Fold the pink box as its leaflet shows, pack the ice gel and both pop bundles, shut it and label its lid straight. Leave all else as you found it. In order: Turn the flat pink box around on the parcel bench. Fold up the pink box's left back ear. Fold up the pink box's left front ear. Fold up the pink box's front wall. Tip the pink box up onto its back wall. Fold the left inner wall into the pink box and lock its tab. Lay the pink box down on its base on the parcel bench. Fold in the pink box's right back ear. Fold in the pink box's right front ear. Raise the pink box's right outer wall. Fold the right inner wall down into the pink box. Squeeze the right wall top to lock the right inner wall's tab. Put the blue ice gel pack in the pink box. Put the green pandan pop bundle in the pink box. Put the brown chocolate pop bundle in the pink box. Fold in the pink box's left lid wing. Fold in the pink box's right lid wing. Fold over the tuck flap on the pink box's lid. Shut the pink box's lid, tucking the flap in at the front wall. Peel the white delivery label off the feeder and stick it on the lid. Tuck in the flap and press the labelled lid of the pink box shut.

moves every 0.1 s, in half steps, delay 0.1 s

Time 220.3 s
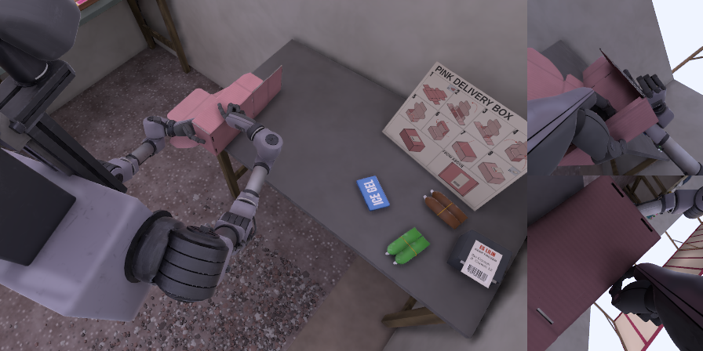C562 R465706435494482598400508495000t533578595i527611621m505540564r489537558l473536554e467704315 L435731415570506429429500430027t515472623i523430625m505430625r487431621l468434609e364702361

Ri500500499 L497504495500494500500t500498500i500504499m500503500
L494502492500488500500t500497500i500505500m500503500l500501500
L492502489500484500500t500494499i500506499m500504499r500501500l500501500
Ri500501500 L490502490500482500500t500494499i499507499m500505499l500502500
Ri501503499 L490502490500482500500t501493498i499509498m500506498
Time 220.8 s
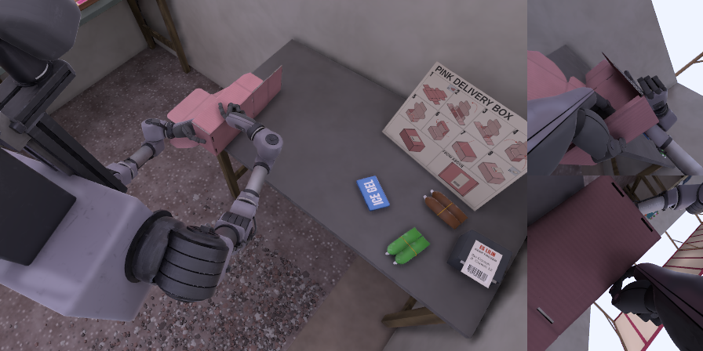C562 R465706435494482598400508495000t533578594i526609621m505540564r489537558l473536554e467704315 L434731414576507435435500424023t515469623i522431626m505431625r487431622l468436609e361705354

L490502490500484500500t501493498i499510498m500507498r500502500
Rt500499501 L489504488499484498500t501492498i499511498m500508498
L489502488499482498500i499512497r500503499l500503499
L488502486500482500500t501492498r500504499
Ri500501500 L486502487500484500500t501491497i499513496m500509497
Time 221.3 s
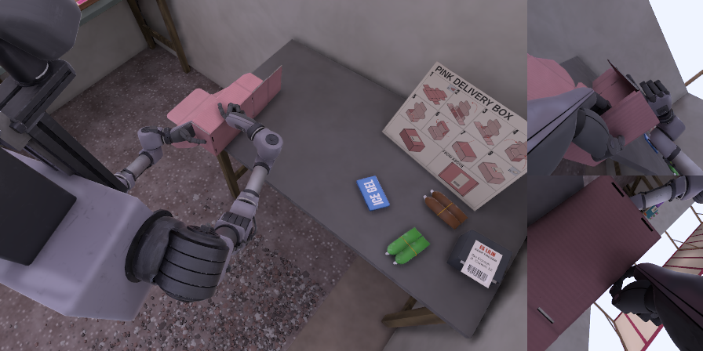C562 R465706435494483598400507495000t532579594i526610621m505540564r489537558l473536554e467704315 L433731413586506449449501414017t515465622i522433626m505433626r487433621l468435609e358709344

L489502492500490500500t501490497i499513496m500509497l500502500
Lt501491497r500503499l500503500
Lt501491497i499512496m500508497
L492502498t501490497i499512497r500501500l500504499
Lt502489496l500504499
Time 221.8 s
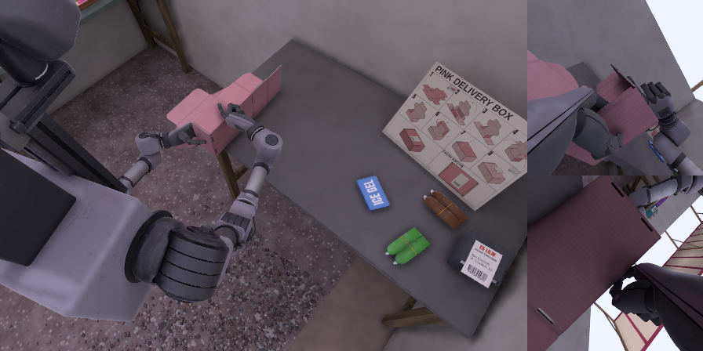C562 R465706435494483598400507495000t532578594i527611621m505540564r489537558l473536554e467704315 L433731412588506452452502412007t515461621i522439624m505439624r488436620l469437609e357710341

Rt501499501 Lt502488496i499510497m500506498r500501500l500504499
Ri501500500 Lt502487495i499511496m500506498l500502500
Lt502486495i499511496r500502500l499502500
Lt501489496i499509497m500505499r500501500l499502500
L496502497507500505500t500496498i500503499m500502499r500499500l500501500
L498502496516500512500t500501500i500499500m500500499l500500499
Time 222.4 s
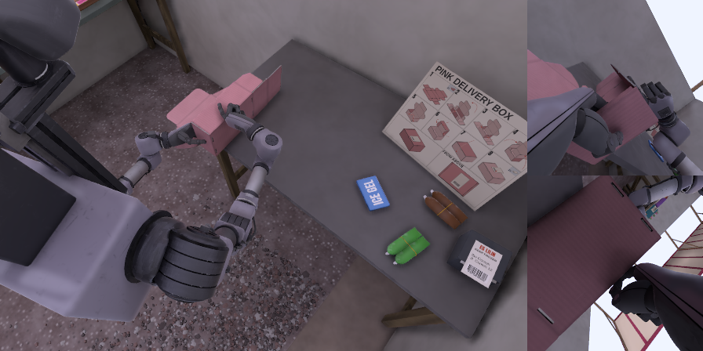C562 R465706435494483598400507495000t533578594i526610621m505540564r489537558l473536554e467704315 L433731412588507452452502412005t516460622i522440625m505440625r488438621l469438609e357710341

L501502493520500517500t500501500m500499500r500498500l500499500
Ri501500500 L502504492518498517500t500503502i500501500r500500501
Rt501499501 L503502494519500515500t501492498i499508498m500504500r500504501l500499501
L503502494518500513500t502481492i499514495m500507497r501508501l500501500
L502502495512500510500t503477489i499515494m500508497
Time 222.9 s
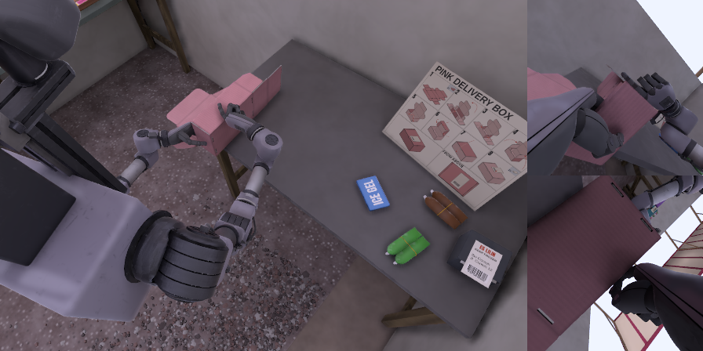C562 R465706435494483598400507495000t533578594i526610621m505540564r489537558l473536554e467704315 L433732411585527456451512414005t516460622i522440625m505440625r488439622l469437609e355710339

L502502495t503478489i499515494m500508497l500502500
Lt502479490i499516494r500506498l500501500
R505514493 Lr501507497l500501500
R515498485 Ll500502500
R525480475 Lr500506498
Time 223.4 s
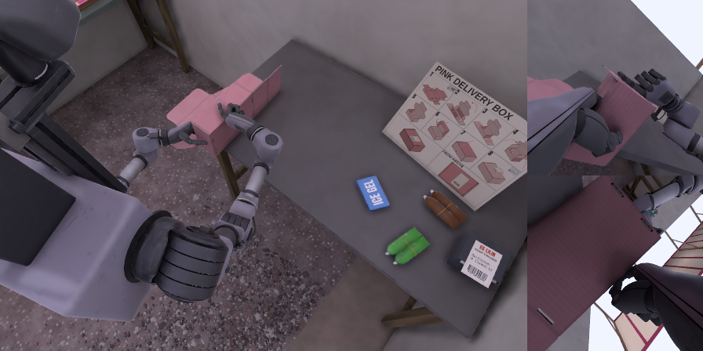C562 R465706435494483598400508495000t533578595i526610621m505540564r489537558l473536554e467704314 L434732411585530456451513414004t516459622i522440625m505441625r488442622l469439609e355710338

R532462471
R535454477502500499500
R550466487491500509500t499501499 Li499514495l500502500
R565480495479500520500 L500502500
R570488499476500527500 Lt502481491i499513495m500505497
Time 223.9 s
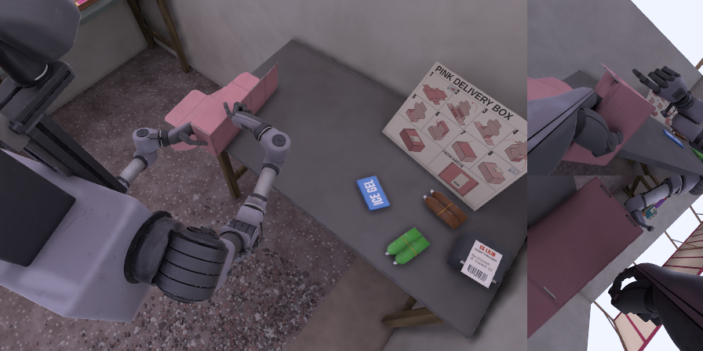C562 R475698429495487599400505495000t533577595i526610621m505540564r489537558l473536554e476705310 L434732411585530456451513414004t516459622i522441625m505441625r488442622l469441609e355710338

R571490501474502527500 Lt503479490m500506497l500502500
R570490499474504527500 Lt503478489i499515494
R569488497474504527500
R566490497474504527500 Ll500502499
R567488498474504527500
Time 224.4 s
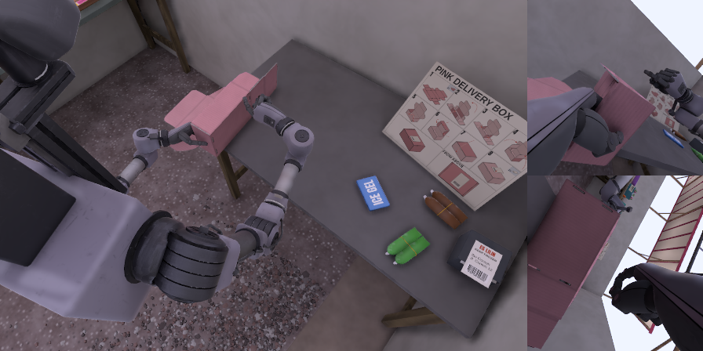C562 R495696428497511599403476500000t533578594i526610621m505540564r489537558l473536554e489701311 L434732411585530456451513414004t516460622i522441625m505441624r488442622l470442609e355710338

R566488497474506527500
R565488495474508527500 Lt502478490i499514495l500501500
R562490494476508527500
R565490495477508528500
R563488496477508528500
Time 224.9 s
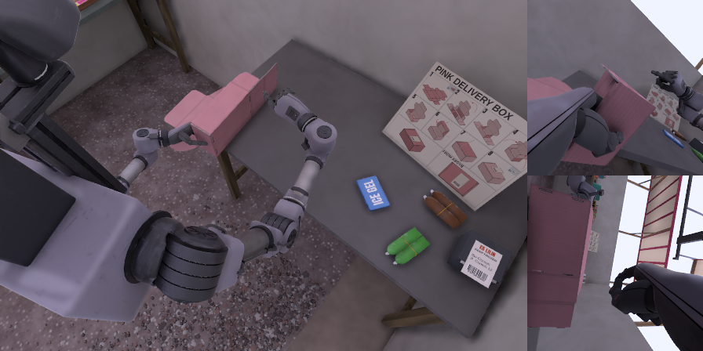C562 R511694427497530595411456511000t533578594i526610621m505540564r489537558l473536554e500696312 L434732411585530456451513414004t516460622i522441625m505441624r488442622l470442609e355710338

R562488494477510528500 L500498500503502501500
R560488493479510529500 L500488500513508502500
R560490493477512530500 L500474500522516504500
R558488494479512529500 L502464504528522506500t501485494i499511496m500504499
R559488491479512529500 L501460506530524505500t501483493i499512496l500501500
